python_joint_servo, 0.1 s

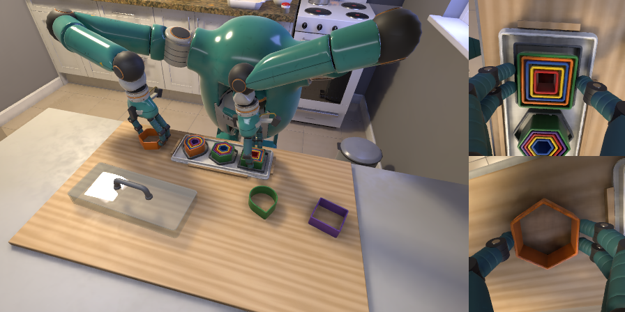R joints 108 94 -73 138 108 -85 -9, 337 -244 903, -10 2 -100, 21 98 0, 67, tips 0 -44 145, 12 41 146, -12 41 146. L joints 146 50 -103 127 -67 73 96, 342 79 909, -1 18 -98, 100 -1 -1, 68, tips 0 42 145, 12 -43 147, -12 -43 147. Torso joints 387. Base. Camera 906 135 1424, -72 -14 -68, -23 97 4
right.servo_j([1.892, 1.632, -1.272, 2.409, 1.885, -1.480, -0.158])
right.gripper.move(0.067)
right.move_thumb(0.000, -0.044, 0.145)
right.move_index(0.012, 0.041, 0.146)
right.move_middle(-0.012, 0.041, 0.146)
left.servo_j([2.540, 0.872, -1.806, 2.222, -1.172, 1.277, 1.674])
left.gripper.move(0.068)
left.move_thumb(0.000, 0.042, 0.145)
left.move_index(0.012, -0.043, 0.147)
left.move_middle(-0.012, -0.043, 0.147)
torso.move(0.387)
base.move(0.000, 0.000, 0.000)

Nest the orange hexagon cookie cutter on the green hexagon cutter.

right.gripper.move(0.053)
right.move_thumb(0.000, -0.037, 0.145)
right.move_index(0.012, 0.036, 0.146)
right.move_middle(-0.012, 0.036, 0.146)
left.gripper.move(0.073)
left.move_thumb(0.000, 0.045, 0.145)
left.move_index(0.012, -0.044, 0.147)
left.move_middle(-0.012, -0.044, 0.147)
